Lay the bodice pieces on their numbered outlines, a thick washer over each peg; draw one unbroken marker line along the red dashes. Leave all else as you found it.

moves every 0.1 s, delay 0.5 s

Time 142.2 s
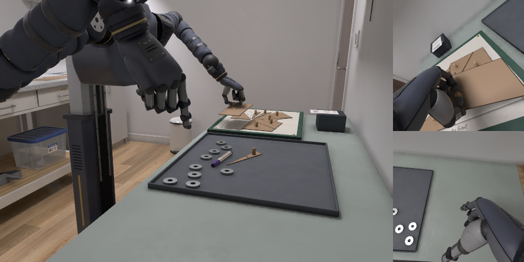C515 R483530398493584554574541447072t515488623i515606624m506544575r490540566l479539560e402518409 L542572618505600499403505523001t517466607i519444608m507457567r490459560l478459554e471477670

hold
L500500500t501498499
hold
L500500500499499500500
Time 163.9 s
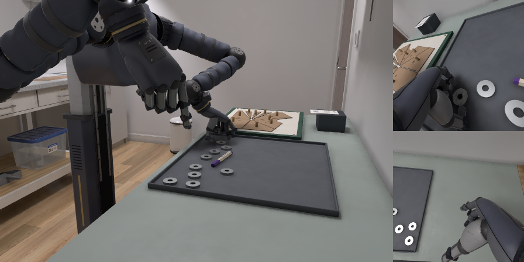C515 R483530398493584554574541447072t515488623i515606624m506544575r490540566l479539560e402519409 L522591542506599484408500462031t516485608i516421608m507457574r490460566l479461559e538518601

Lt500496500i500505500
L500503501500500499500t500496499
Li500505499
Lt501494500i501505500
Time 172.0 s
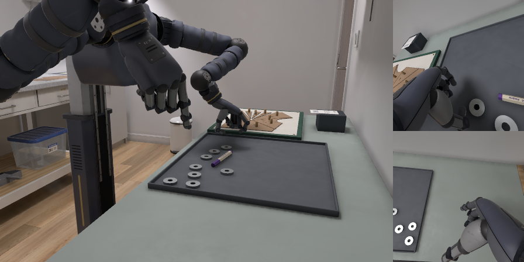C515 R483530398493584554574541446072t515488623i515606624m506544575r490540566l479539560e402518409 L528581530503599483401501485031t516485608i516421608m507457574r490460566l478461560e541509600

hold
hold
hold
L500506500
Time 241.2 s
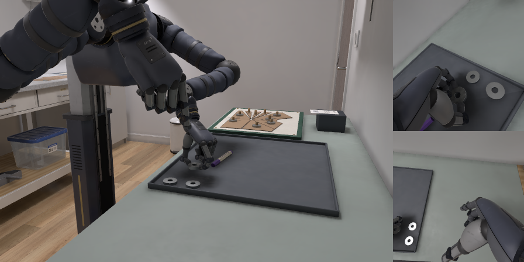C515 R483530398493584554574541447072t515488623i515606624m506544575r490540566l479539560e402518409 L498583465488598487428500569020t517478606i517430608m507457568r490460560l479461555e529526558

L536500540500483501500e509496536
L535500540501484500500e507497536
L533501541501484500500e504498536
L533500541501484500500e503497536
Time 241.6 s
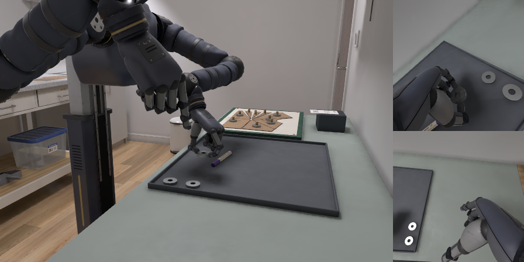C515 R483530398493584554574541447072t515488623i515606624m506544575r490540566l479539560e402519409 L507579474490598486419501559020t517478606i517430608m507457565r491459558l479460553e533525569

L532500542500484500500e501497536
L531500542500483499500e499497535
L529500542500483499500e498495533
L528500542501484500500e497494533
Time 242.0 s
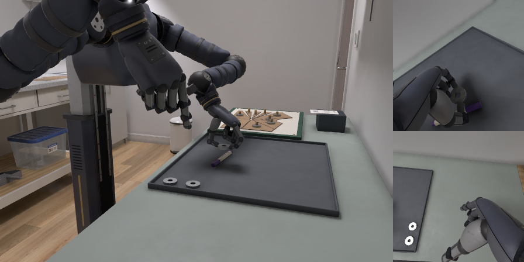C515 R483530398493584554574541447072t515488623i515606624m506544575r490540566l479539560e402519409 L523579492493598484407500537020t517478606i517430608m507456564r490458557l478459552e536524585

L527500542501484500500e495495532
L526500543500484500500e493494532
L525500544500484500500e493492531
L524500544500483500500e492493529
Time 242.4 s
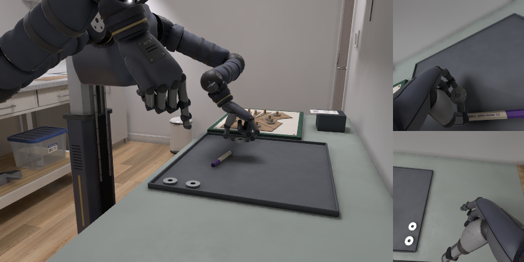C515 R483530398493584554574541447072t515488623i515606624m506544575r490540566l479539560e402519409 L537579510498598482401500512020t517478606i517430608m507456564r490458557l478459552e536522601

L523499543500483500500e491493527
L521500543501484500500e490493526
L521500544501484500500e490492525
L520500545500483500500e489492525
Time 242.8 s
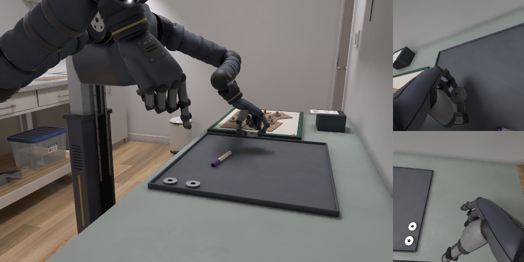C515 R483530398493584554574541447072t515488623i515606624m506544575r490540566l479539560e402519409 L550579529502598482401500488020t517478606i517430608m507456564r490458557l478459552e534519616

L519500546500483500500e488492524
L517500545500484500500e488491522
L516499545501484500500e489490520
L515500546501484500500
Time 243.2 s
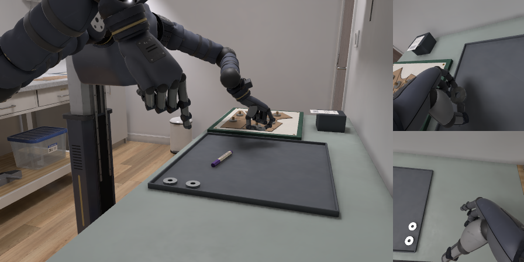C515 R483530398493584554574541447072t515488623i515606624m506544575r490540566l479539560e402519409 L560579548506598484407500464020t517478606i517430608m507456564r490458557l478459552e530516627

L514500546500484500500
L513500546500483500500
L512499547501483500500
L511499547501484500500
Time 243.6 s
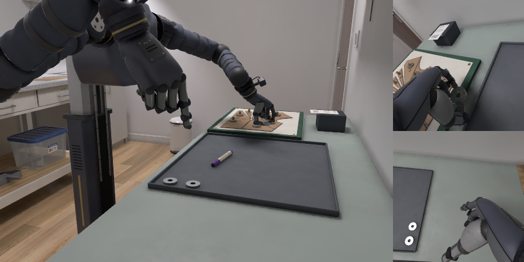C515 R483530398493584554574541447072t515488623i515606624m506544575r490540566l479539560e402518409 L568579568510598485419499442020t517478606i517430608m507456564r490458557l478459552e525512638

L510500547500484500500
L509500547500484499500e489490513
L507500548500484500500e491488511
L507499549500483500500
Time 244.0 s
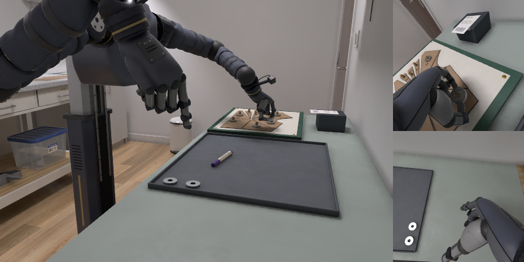C515 R483530398493584554574541447072t515488623i515606624m506544575r490540566l479539560e402519409 L575579588513599489436500423020t517478606i517430608m507456564r490458557l478459552e519509645

L506499549501483500500
L504499549501484500500
L503499549500484500500
L503500550500484500500
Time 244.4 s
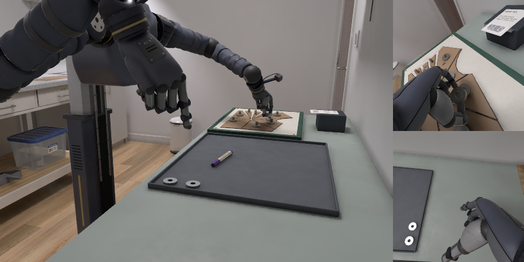C515 R483530398493584554574541447072t515488623i515606624m506544575r490540566l479539560e402519409 L579580610516598493457500410020t517478606i517430608m507456564r490458557l478459552e514505651

L502500549500484500500
L500499549501484500500
L499500546501485500500
L499501541500486500500
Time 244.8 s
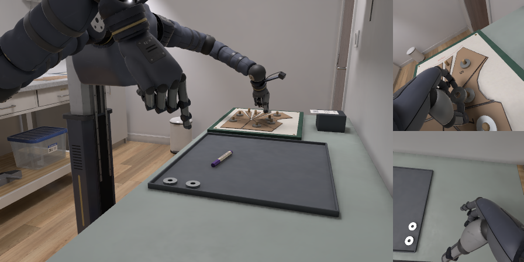C515 R483530398493584554574541447072t515488623i515606624m506544575r490540566l479539560e402519409 L582579631517599497481500402020t517478606i517430608m507456564r490458557l478459552e510502655

L499503530500490499500
L499505518501494499500
L499504508
hold
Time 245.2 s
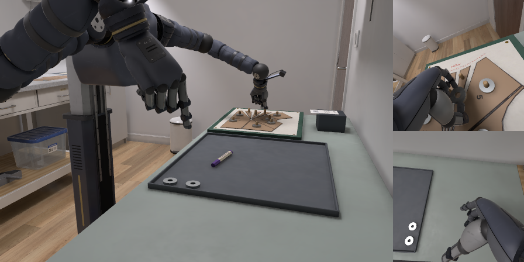C515 R483530398493584554574541446072t515488623i515606624m506544575r490540566l479539560e402519409 L583579653517599501505500400020t517478606i517430608m507456564r490458557l478459552e508501657

hold
hold
hold
L505500499
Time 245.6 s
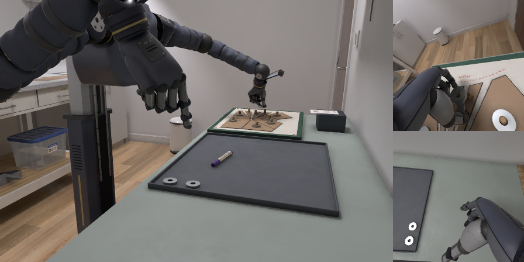C515 R483530398493584554574541446072t515488623i515606624m506544575r490540566l479539560e402519409 L583581665517598503519500402020t517478606i517430608m507456564r490458557l478459552e507502657

L509500498
L511499497
L511500497
L507503498
L502507500
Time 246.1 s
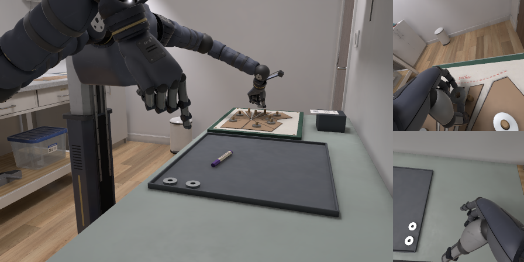C515 R483530398493584554574541447072t515488623i515606624m506544575r490540566l479539560e402519409 L583581665517598504518501402020t517478606i517430608m507456564r490458557l478459552e508502656

L499512500
L499515500e504504496
L500513500e504502496
L501509500499500500500t500498499i501504498r500499500
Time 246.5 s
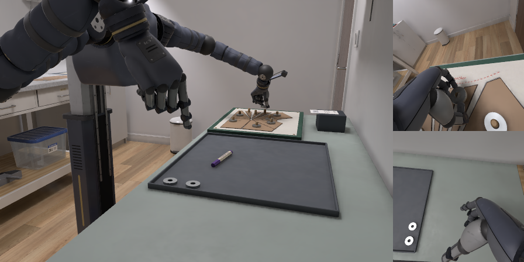C515 R483530398493584554574541446072t515488623i515606624m506544575r490540566l479539560e402519409 L587582664517598504518500402020t517478606i517430608m507456564r490458557l478459552e511504654

L500505500t500499500i500501500r500499500
Lt500501500i500499500r500501500
Lt500502500i500498500r500501500
Lt500503500i500498500
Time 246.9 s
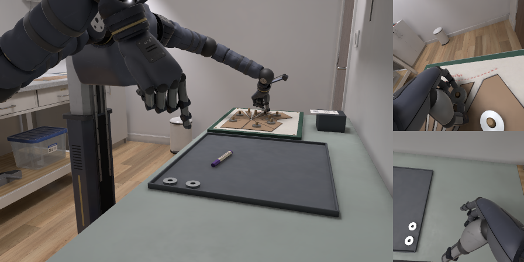C515 R483530398493584554574541446072t515488623i515606624m506544575r490540566l479539560e402518409 L587587664517598504518501402020t517478606i517430608m507456564r490458557l478459552e513506652

hold
L500499500i500498500m500500502r500500501l500501501
L500494500m500501505r500501504l501502503
L500487499t499503500i499496499m500500506l501502503
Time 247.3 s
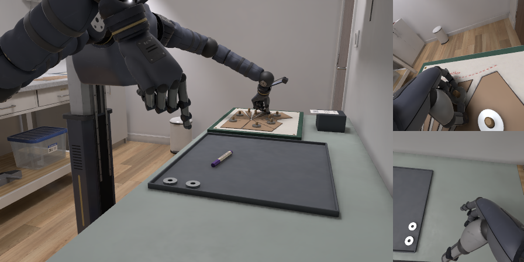C515 R483530398493584554574541447072t515488623i515606624m506544575r490540566l479539560e402519409 L588589664517598503518500402022t517479607i517428608m507456564r490459557l478459552e513506652

L499482496500501500500t499504501i499496500m500500506l501501505
L499480491500503500500m500500505r500500502
L499486478500507500500r500500502l500500503
L498494466500511500500i500499500r500500502l500500502
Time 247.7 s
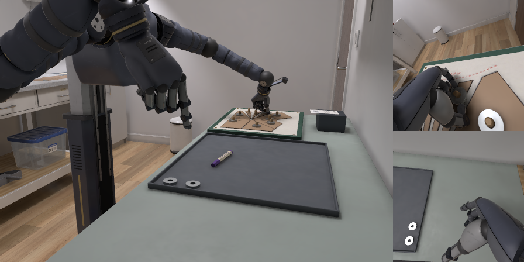C515 R483530398493584554574541447072t515488623i515606624m506544575r490540566l479539560e402519409 L588588664517598503518500402025t517481607i517426608m507456566r490459559l478460553e513506652

L496499456500515501500m500500501r500500502
L495500449500517501500r500500502
L494500446500518500500r500500502
L493500447500518500500
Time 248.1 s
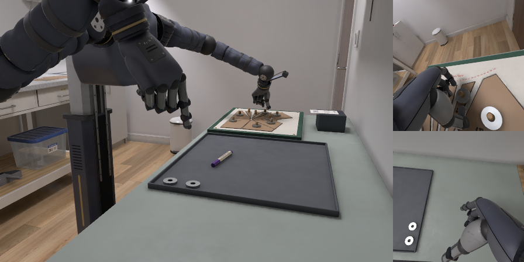C515 R483530398493584554574541447072t515488623i515606624m506544575r490540566l479539560e402519409 L587581658518598502513500401031t516485608i516422608m507456573r490460563l479461558e511503654

L493500447499517500500e507503494
L492500447499517500500e509503492
L491500448500518500500e510503491
L490501448500518500500
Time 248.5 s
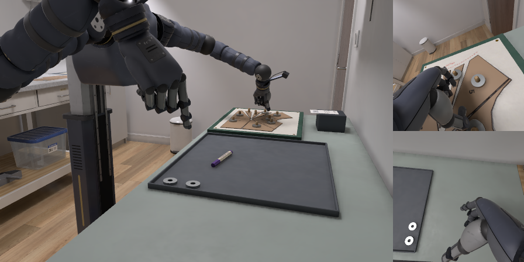C515 R483530398493584554574541447072t515488623i515606624m506544575r490540566l479539560e402518409 L585580637517599498488500401031t516485608i516421608m507456574r490460565l479461559e511504654

L489500449499518500500
L488500449499518500500
L488500449500518500500
L487500450500517500500
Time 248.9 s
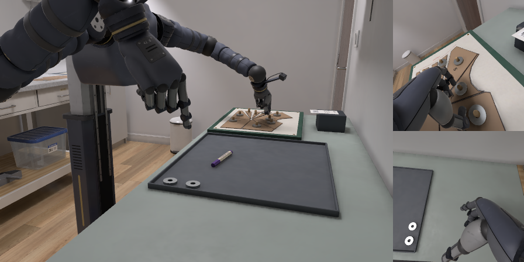C515 R483530398493584554574541446072t515488623i515606624m506544575r490540566l479539560e402518409 L581580614516599494462500407031t516485608i516421608m507456574r490460566l479461559e515505651

L486500450500517500500e514508482
L485500450500518500500e514507481
L484500451500518500500e513508481
L483500451499518501500e512510479
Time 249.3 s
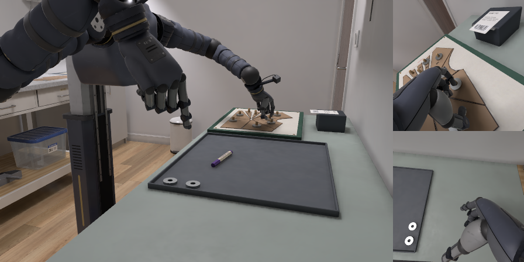C515 R483530398493584554574541447072t515488623i515606624m506544575r490540566l479539560e402519409 L576580591514598489439500421031t516485608i516421608m507456574r490460566l479461559e519509645

L482500451499518500500e513508477
L482500452500517500500
L481500452500517500500
L480500452500518500500
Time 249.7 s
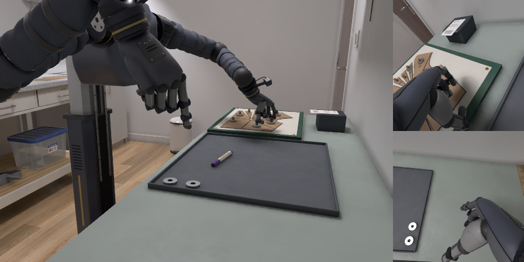C515 R483530398493584554574541446072t515488623i515606624m506544575r490540566l479539560e402518409 L568580566510599486418500443031t516485608i516421608m507456574r490460566l479461559e525513636

L479500452499518500500e511506472
L478500453499518500500e511504470
L478499453500518500500e509505469
L477500454500518500500e507506468
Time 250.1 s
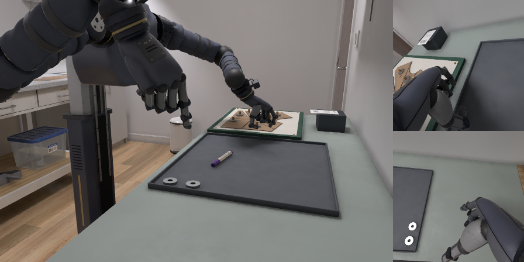C515 R483530398493584554574541447072t515488623i515606624m506544575r490540566l479539560e402519409 L560580547506599484407500464031t516485608i516421608m507456574r490460566l479461559e531517625

L475500454499517500500e506506467
L475500454499517500500e505505466
L474499454500518500500e504504465
L473499455500518500500e502503465
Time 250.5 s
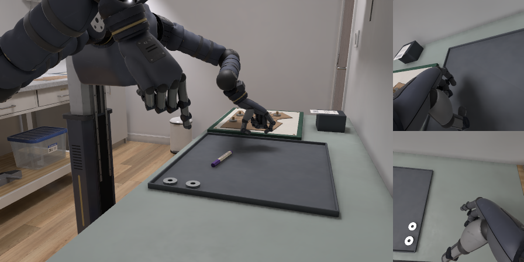C515 R483530398493584554574541446072t515488623i515606624m506544575r490540566l479539560e402518409 L549580524501599483400500494031t516485608i516421608m507456574r490460566l479461559e535520612

L472500456500518500500e501502465
L471500456500518500500e499501464
L470499455499517501500e497502464
L470499456499517501500e496500464
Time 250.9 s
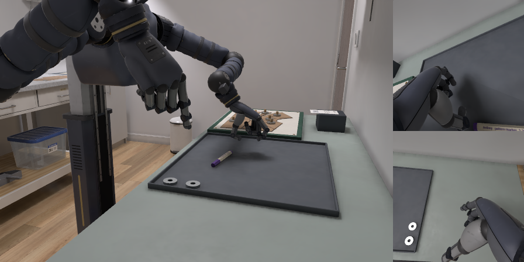C515 R483530398493584554574541446072t515488623i515606624m506544575r490540566l479539560e402519409 L539580506497599483402500517031t516485608i516421608m507456574r490460566l479461559e537522596

L469500457500518500500e494500463
L468499457500518500500e492499463
L467499457499518500500e489499462
L466499458499517500500e488497463
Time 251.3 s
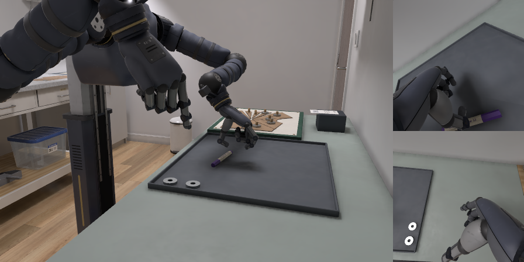C515 R483530398493584554574541446072t515488623i515606624m506544575r490540566l479539560e402518409 L526580486492598485410500543031t516485608i516421608m507456574r490460566l479461559e536523580

L466500460499517500500e483506467
L469501463499516500500e478518473
L476506472499512500500e477524482
L484512482499507500500e480524490
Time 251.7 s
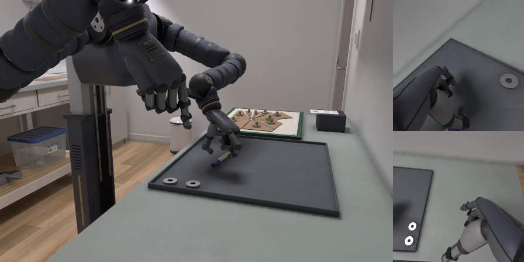C515 R483530398493584554574541446072t515488623i515606624m506544575r490540566l479539560e402518409 L511580468488599487425500566031t516485608i516421608m507456574r490460566l479461559e533523563

L492515491499503500500e485520497
L498513498500501500500e490515501
L500508501
hold
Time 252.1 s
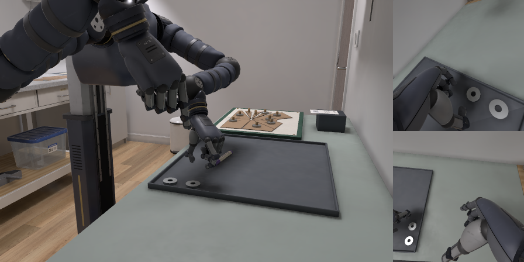C515 R483530398493584554574541447072t515488623i515606624m506544575r490540566l479539560e402519409 L498581452486599490442500581031t516485608i516421608m507456574r490460566l479461559e524528551

hold
L500499500
hold
hold
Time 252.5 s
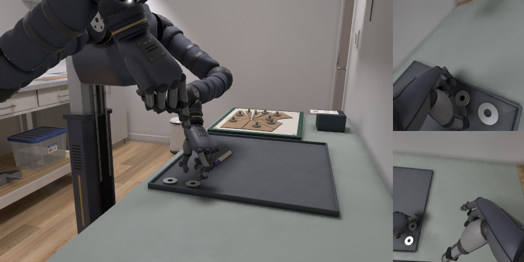C515 R483530398493584554574541447072t515488623i515606624m506544575r490540566l479539560e402519409 L495586450485598491445500583031t516485608i516421608m507456574r490460566l479461559e519534550

hold
L500499500
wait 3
L500506500
L500513500
L500516500e492512503
L500515500e489516505
L500509500e492512504
